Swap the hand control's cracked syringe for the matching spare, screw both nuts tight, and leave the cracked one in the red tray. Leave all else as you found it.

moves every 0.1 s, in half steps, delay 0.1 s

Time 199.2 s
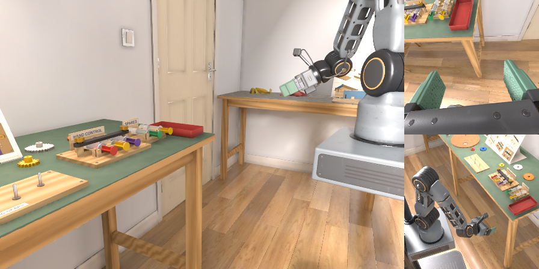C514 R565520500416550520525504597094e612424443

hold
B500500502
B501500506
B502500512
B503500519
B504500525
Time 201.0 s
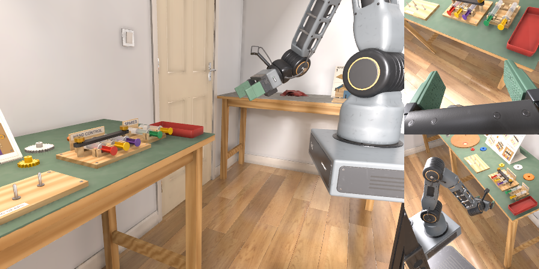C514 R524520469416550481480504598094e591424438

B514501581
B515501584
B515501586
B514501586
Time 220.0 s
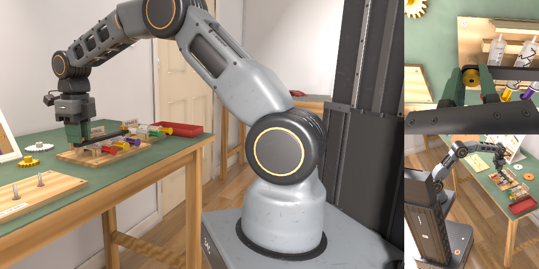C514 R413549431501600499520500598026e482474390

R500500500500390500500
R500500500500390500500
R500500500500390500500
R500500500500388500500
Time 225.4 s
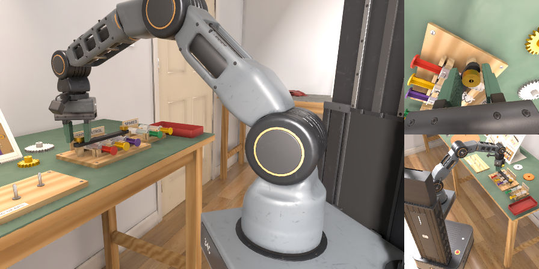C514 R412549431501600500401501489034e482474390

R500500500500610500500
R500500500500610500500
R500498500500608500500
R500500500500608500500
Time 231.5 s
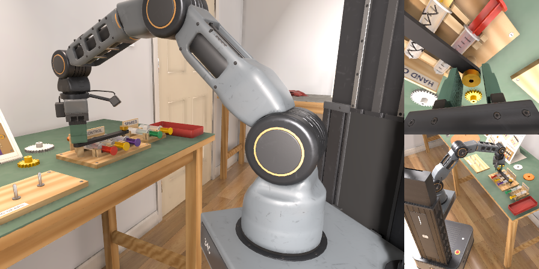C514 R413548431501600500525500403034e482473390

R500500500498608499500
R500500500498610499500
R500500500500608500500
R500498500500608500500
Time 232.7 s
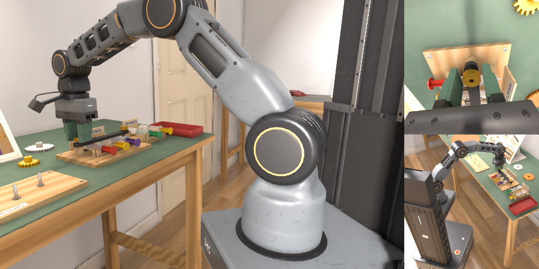C514 R413548431501600500412501547034e482473390

R500500500500608500500
R500500500500602500500
R500500500500564500500
R500500500500524500500
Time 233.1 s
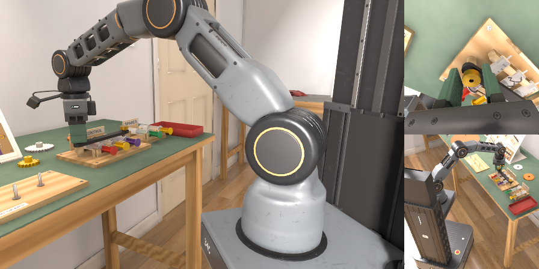C514 R413548431501600500467501595034e482473390

hold
R500500500500500500483
hold
hold
hold
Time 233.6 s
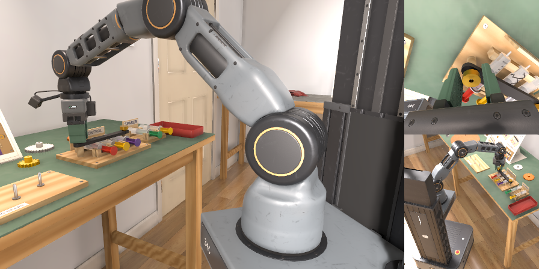C514 R413548431501600500472501596026e482474390

hold
hold
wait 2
R500500500500454500500
R500498500500410500500
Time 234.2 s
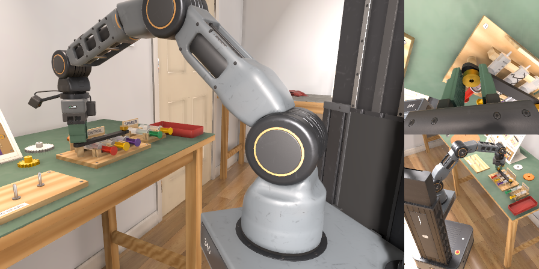C514 R413548431501600500468501595026e482473390

R500500500500392500500
R500500500500392500500
R500500500500390500500
R500500500500392500500
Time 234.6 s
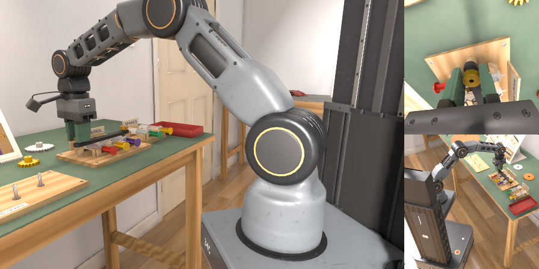C514 R413548431501600500410501544026e482473390

R500498500500392500500
R500498500500392500500
R500500500500392500500
R500500500500392500500
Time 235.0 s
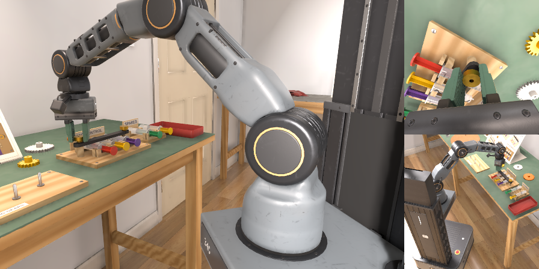C514 R413548431501600500406501466026e482473390

R500500500500390500500
R500500500500392500500
R500500500500390500500
R500500500500390500500
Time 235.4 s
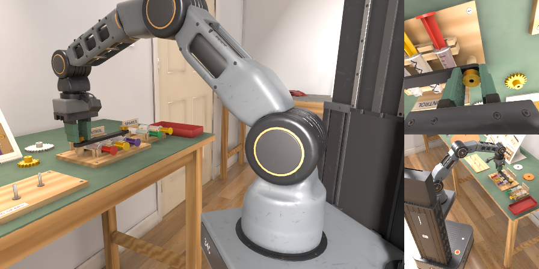C514 R412548431501600500469500405026e482474390

R500500500500392500500
R500500500500392500500
R500500500500390500500
R500498500500390500500
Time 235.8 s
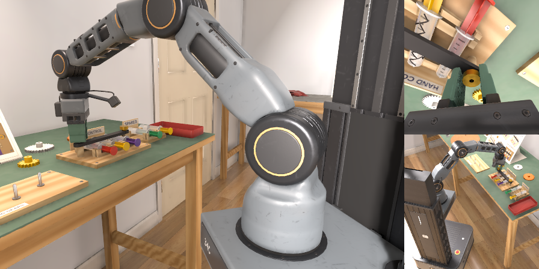C514 R412548431501600500547499412026e482474390

R500500500500392500500
R500500500500390500500
R500500500500390500500
R500500500500390500500
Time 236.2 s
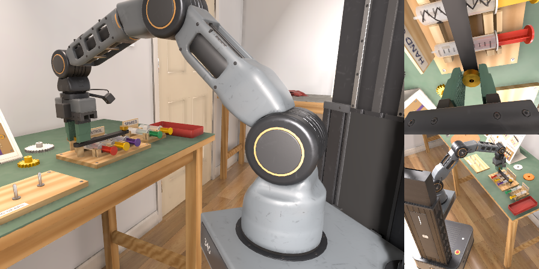C514 R413548431501600500593499463026e482474390

R500500500500392500500
R500498500500392500500
R500500500500390500500
R500500500500398500510
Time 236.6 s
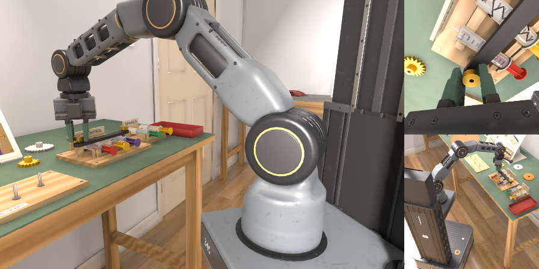C514 R413548431501600500591499541026e482473390

R500500500500434500508
hold
hold
hold
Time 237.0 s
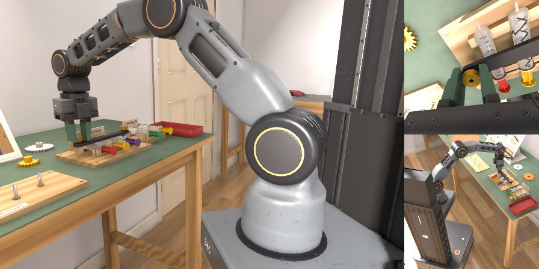C514 R413548431501600500569500573030e482473390

hold
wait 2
R500500500500546500500
R500500500500592500500
R500498500500612500500
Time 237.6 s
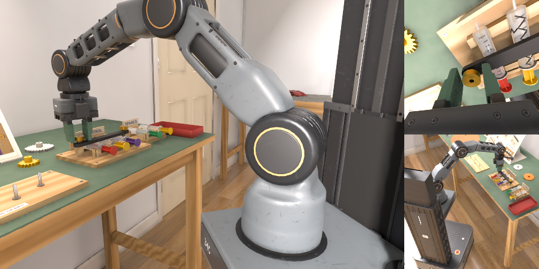C514 R413548431501600500577500563034e482473390

R500498500500612500500
R500500500500612500500
R500500500500612500500
R500500500500612500500
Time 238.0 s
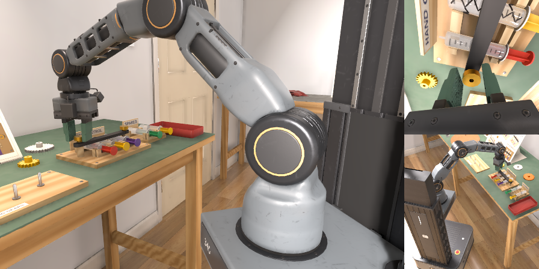C514 R413548431501600500599499485034e482473390

R500500500500614500500
R500500500500614500500
R500500500500614500500
R500500500500614500500
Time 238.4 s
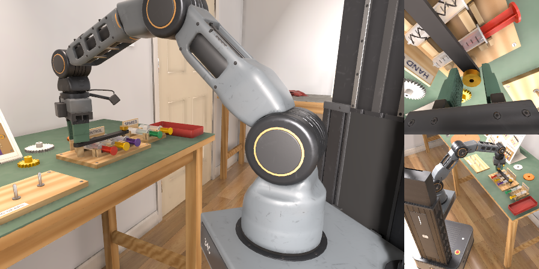C514 R413548431501600500556499417034e482473390

R500500500500612500500
R500500500498612499500
R500500500498614499500
R500500500500614500500
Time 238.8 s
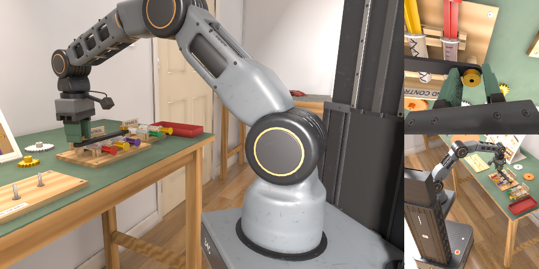C514 R413548431501600499476500403034e482473390

R500500500500614500500
R500500500500612500500
R500500500500612500500
R501500498500612500500
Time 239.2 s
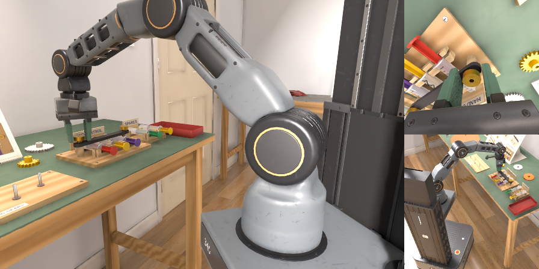C514 R413548431501600499411500454034e482474390

R501498498500604500500
R500500500500568500500
hold
hold
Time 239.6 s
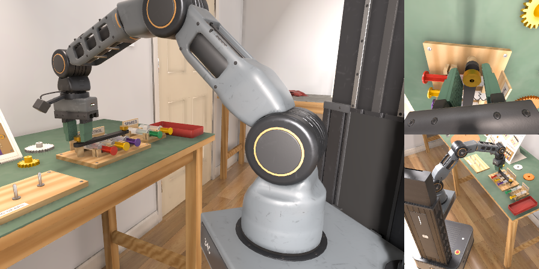C514 R413548431501600499402501522034e482473390

R500500500500500500483
hold
hold
hold
hold
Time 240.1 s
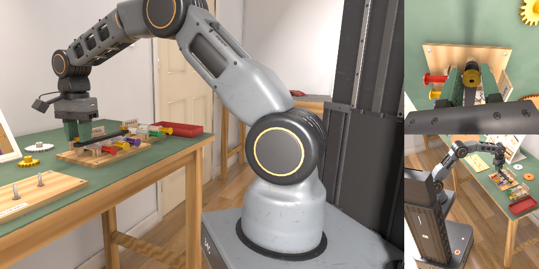C514 R413548431501600499403501523026e482473390

hold
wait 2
R500500500500454500500
R500500500500406500500
R500500500500388500500
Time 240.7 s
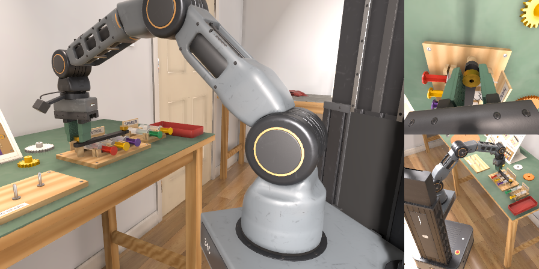C514 R413548431501600499400501501026e482473390

R500500500500388500500
R500500500500388500500
R500500500500386500500
R500500500500386500500
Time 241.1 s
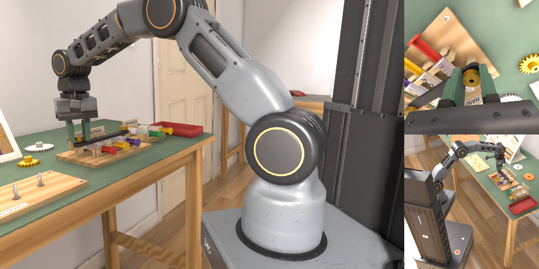C514 R413548431501600499425500434026e482473390

R500500500500388500500
R500500500500386500500
R500500500500386500500
R500500500500386500500
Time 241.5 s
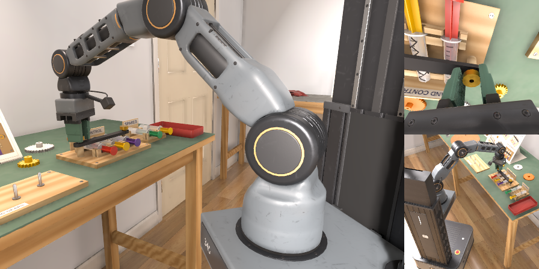C514 R413548431501600499499499400026e482474390

R500500500500388500500
R500500500499388502500
R500500500499388502500
R500500500500386500500
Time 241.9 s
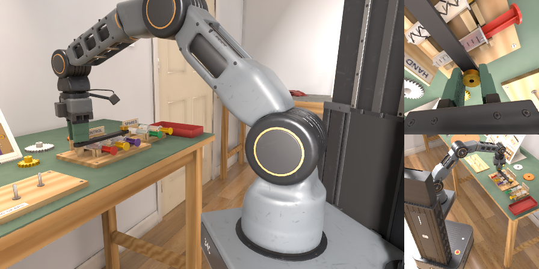C514 R413548431501600499574499432026e482473390

R500500500500388500500
R500500500500386500500
R500500500500386500500
R498500499500386500500
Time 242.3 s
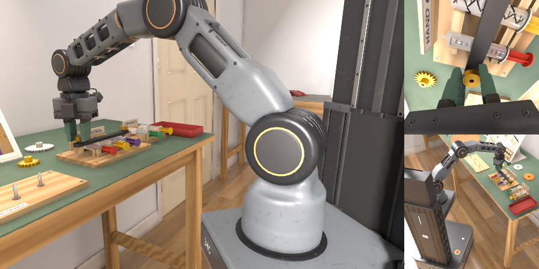C514 R413548431501600499600499509026e482474390

R500498500500394500500
R501496498499434502500
R500494500499474502500
hold
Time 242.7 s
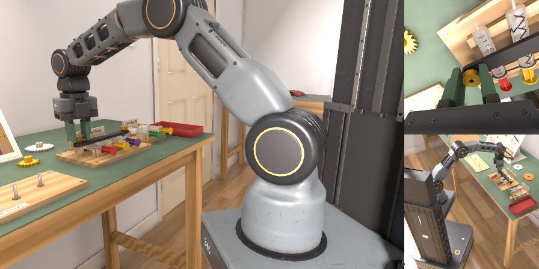C514 R413548431500600499569500572026e482473390

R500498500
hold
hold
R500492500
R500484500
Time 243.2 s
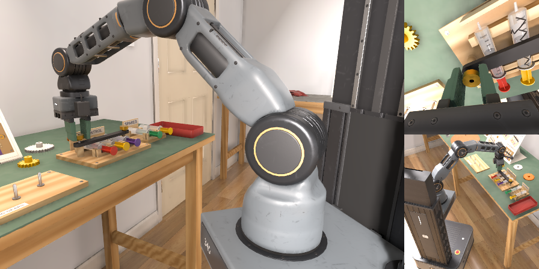C514 R412547431500600499568500573026e482473390

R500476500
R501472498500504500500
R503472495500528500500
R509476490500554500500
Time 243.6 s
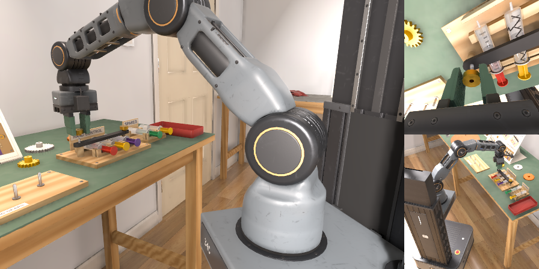C514 R413543431500600499569500572026e483472389

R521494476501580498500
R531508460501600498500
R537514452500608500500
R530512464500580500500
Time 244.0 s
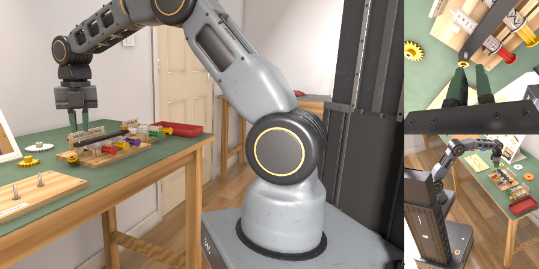C514 R417541426501600500597499525017e487467386

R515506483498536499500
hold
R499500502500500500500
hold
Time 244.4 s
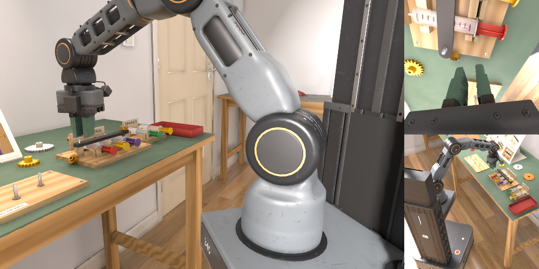C514 R420542421501600499599499489017e491464383

hold
R490504499511510499521
R478510498524522496500
R468516496533528492500
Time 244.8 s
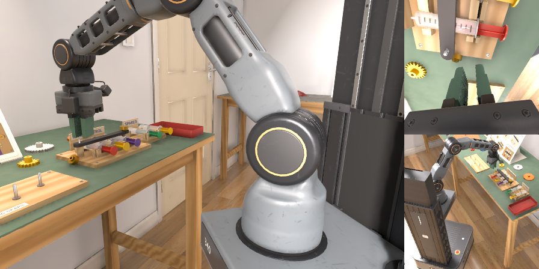C514 R419543421502600505599499484017e490464383

R466518497537532491500
R468524496538530489500
R472528497536526487500
R480530497530522487500
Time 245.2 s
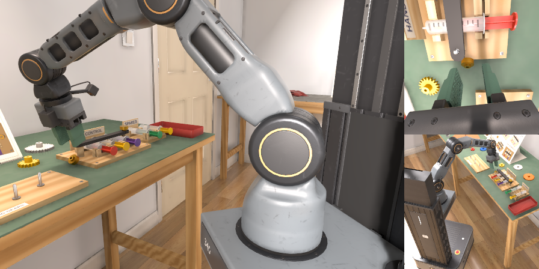C514 R412548421513595530593499463037e482469379

R486526498523516490500
R492516498512508495500
R498506499
hold
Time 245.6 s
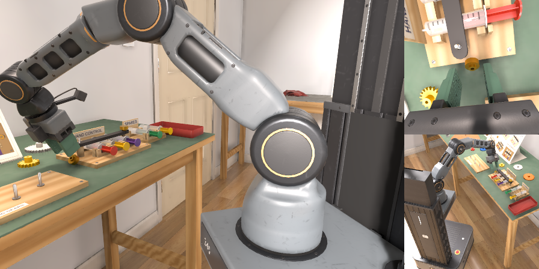C514 R410552420522588541589499454038e474476378

hold
R502510507
R507522512
R509526515
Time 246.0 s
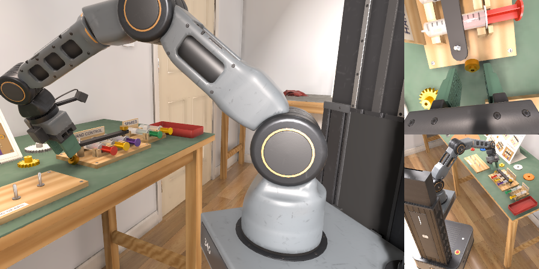C514 R410553421522589541589499454038e474476378

R509524515
R507520512
R504516509
R501508504
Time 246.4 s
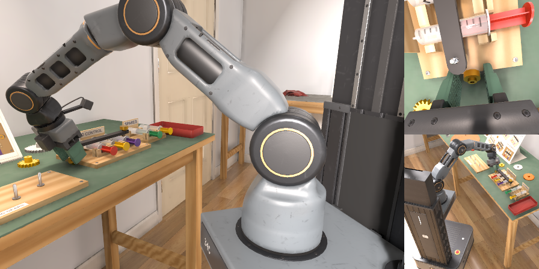C514 R412558424522589541589499454038e474477380

hold
hold
R500500500501500498479
hold
R500500500
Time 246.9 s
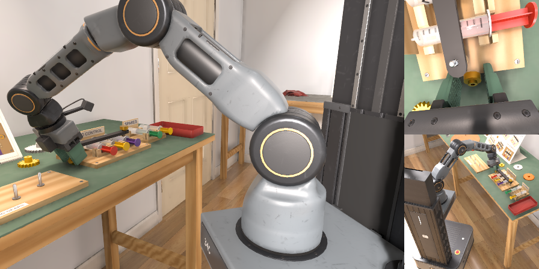C514 R412559424522588541589499454038e473478380

hold
hold
hold
hold
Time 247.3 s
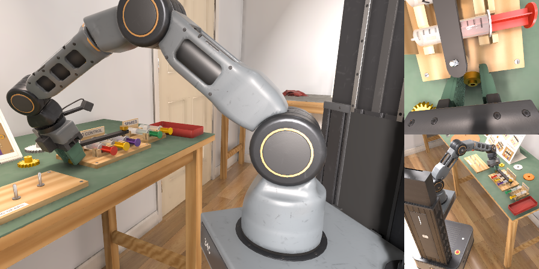C514 R412559424523588541589499454026e473478380

hold
R496486491
R495472480502496501500
R506464469509482498500
R522466462514468495500
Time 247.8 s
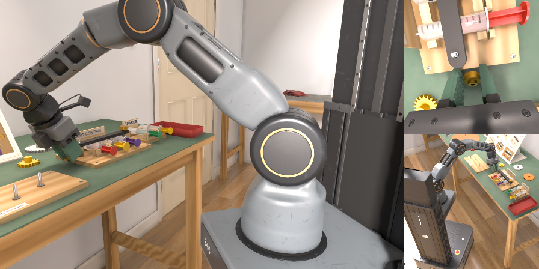C514 R411555422521588543590499456026e474477379

R535474460520458493500
R544486464527456492500
R548494467531454493500
R549498469532454496500
